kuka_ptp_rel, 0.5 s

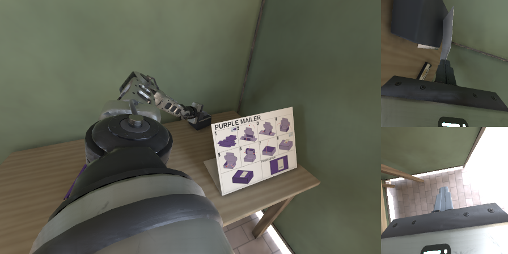R joints 64 62 -73 130 49 -81 67, 434 -220 980, 50 0 -87, 0 -100 0, 0. L joints 72 86 -119 64 -85 -17 -74, 433 728 919, 82 39 -42, 38 18 91, 0. Torso joints 461. Base. Head 68 36. Camera 74 81 1350, 31 75 -59, 92 -38 0

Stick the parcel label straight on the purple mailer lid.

R: PTP_REL {A1 0.00, A2 -0.02, A3 0.00, A4 -0.07, A5 0.02, A6 0.03, A7 -0.04}
L: PTP_REL {A1 1.79, A2 16.98, A3 5.41, A4 20.62, A5 -3.78, A6 2.97, A7 -10.36}
